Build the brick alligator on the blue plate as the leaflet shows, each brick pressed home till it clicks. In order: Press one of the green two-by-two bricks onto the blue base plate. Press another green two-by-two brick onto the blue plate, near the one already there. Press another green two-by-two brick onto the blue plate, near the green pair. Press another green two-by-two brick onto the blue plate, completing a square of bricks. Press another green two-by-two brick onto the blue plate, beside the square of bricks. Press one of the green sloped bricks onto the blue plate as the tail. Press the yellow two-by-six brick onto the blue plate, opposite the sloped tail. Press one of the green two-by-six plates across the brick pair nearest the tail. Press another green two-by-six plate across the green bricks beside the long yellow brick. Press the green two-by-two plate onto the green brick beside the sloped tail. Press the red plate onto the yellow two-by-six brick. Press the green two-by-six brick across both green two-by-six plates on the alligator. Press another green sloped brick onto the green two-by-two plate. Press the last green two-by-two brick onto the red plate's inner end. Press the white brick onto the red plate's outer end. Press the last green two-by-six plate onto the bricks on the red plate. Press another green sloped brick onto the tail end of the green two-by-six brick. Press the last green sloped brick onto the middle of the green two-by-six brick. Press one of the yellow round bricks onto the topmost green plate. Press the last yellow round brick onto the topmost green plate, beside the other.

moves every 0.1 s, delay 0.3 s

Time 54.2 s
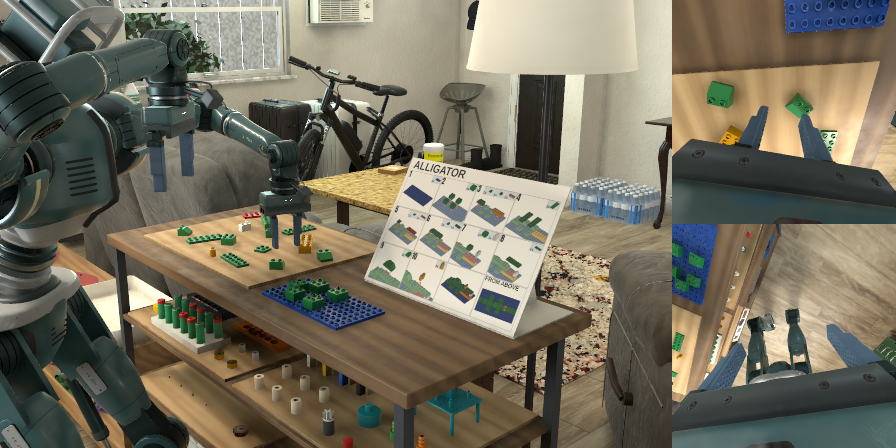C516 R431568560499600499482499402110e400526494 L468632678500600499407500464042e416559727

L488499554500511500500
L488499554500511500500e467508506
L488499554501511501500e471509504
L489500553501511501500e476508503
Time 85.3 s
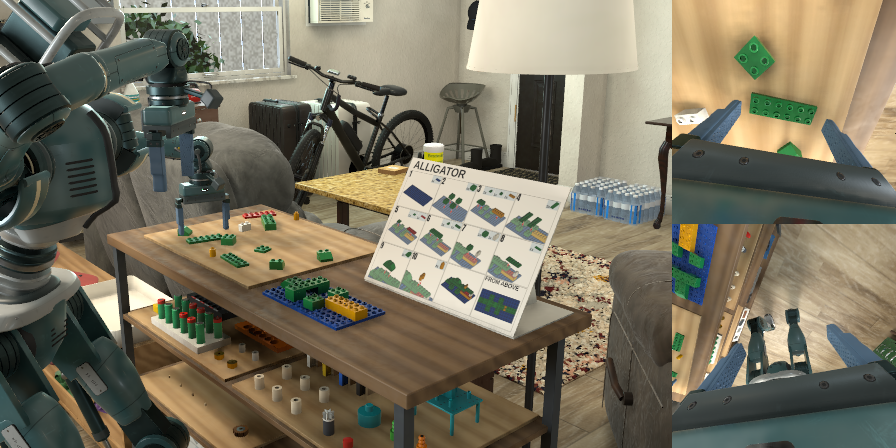C516 R431568560500600499482499402110e400526494 L411639730500600500411500455110e337574725

hold
hold
L500500500500500500460
L499500500500500500460
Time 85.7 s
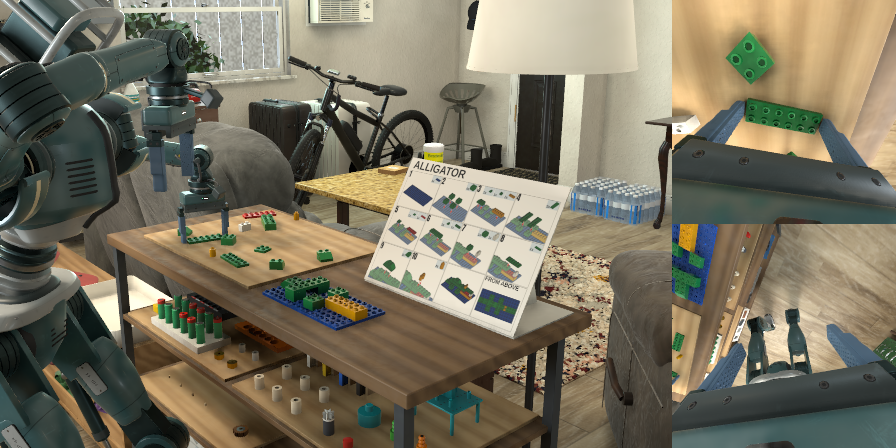C516 R431568560500600499482499402110e400526494 L411644730500600500411500455102e337574725

L499500500500500500460
L500500500500500500490
L500499500500500500490
L500493500500500501490
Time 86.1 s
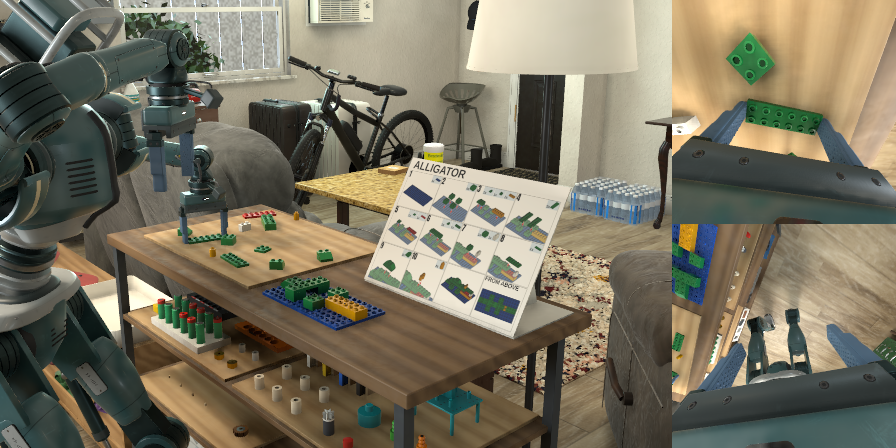C516 R431568560500600499482499402110e400526494 L411644730500600500411500455095e337574725

L501485498e499499500
L507476491500500500500e502498502
L514472482500499500500e509499506
L522480469500498500500e523499512
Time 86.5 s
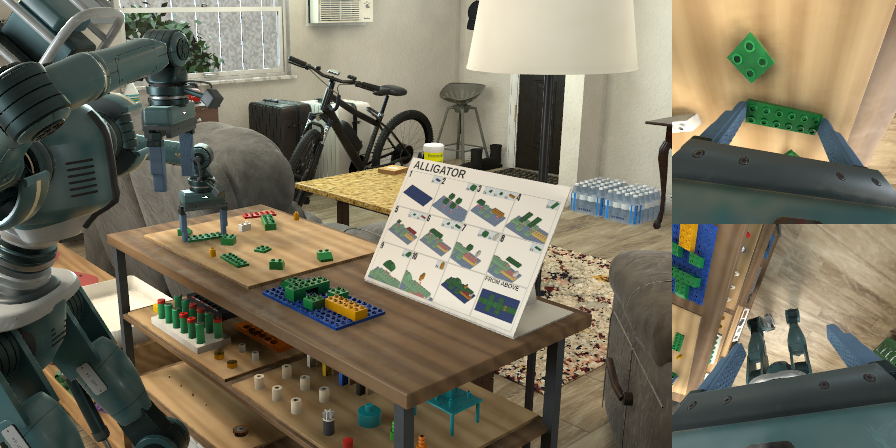C516 R431568560500600499482499402110e400526494 L411641729500600500411500455095e337573725

L530490460500498500500e534500517
L532497455500498500500e544500518
L533498454500498500500e552498517
L533499455500498500500
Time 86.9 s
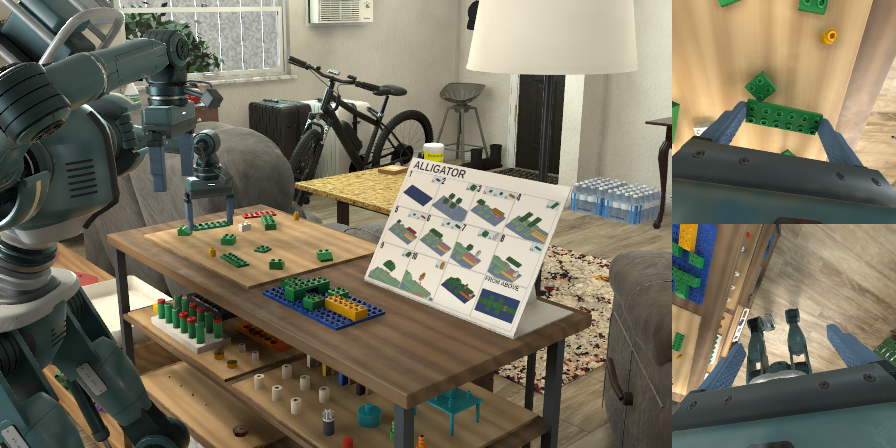C516 R431568560500600499482499402110e400526494 L418633719500600500412500453095e342573728

L533499454499497499500
L533499454499497499500
L533499454
L533499454500498500500
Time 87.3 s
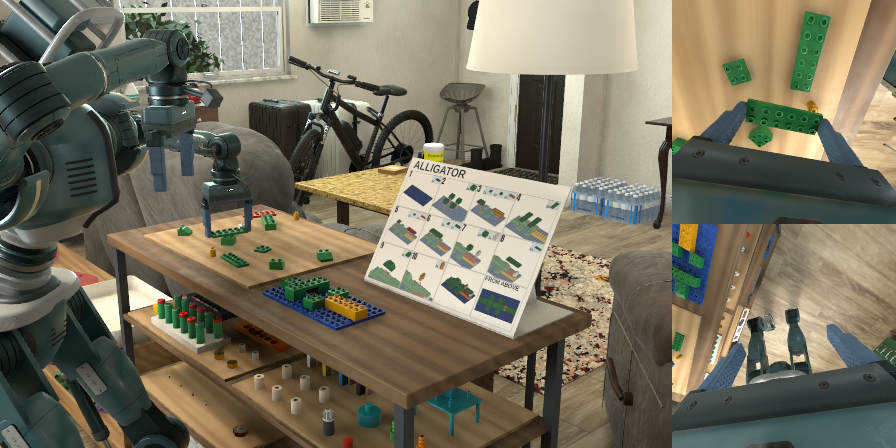C516 R431568560500600499482499402110e400526494 L433632700499600501413500450095e364571736

L533499454500497500500
L533499455499497499500
L533499455499498499500
L532499455499498499500e555485467
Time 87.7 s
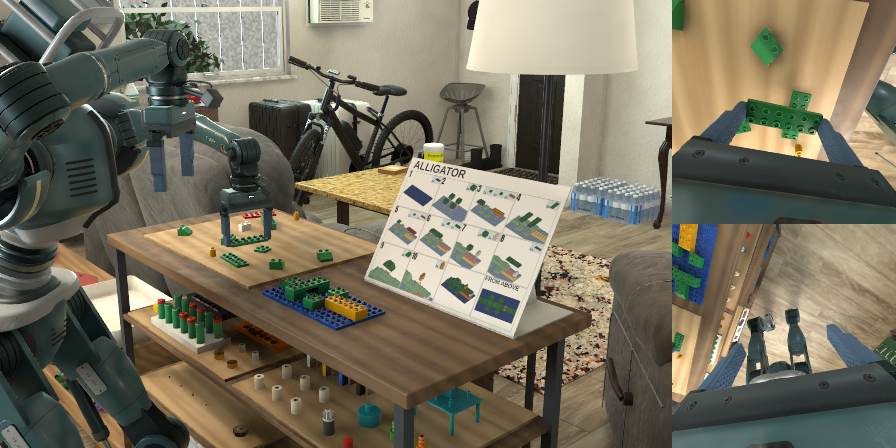C516 R431568560500600499482499402110e400526494 L448632677499600501416500446095e401562734

L532499454500498500500
L533498455500498499500
L532498454499497499500
L532499455
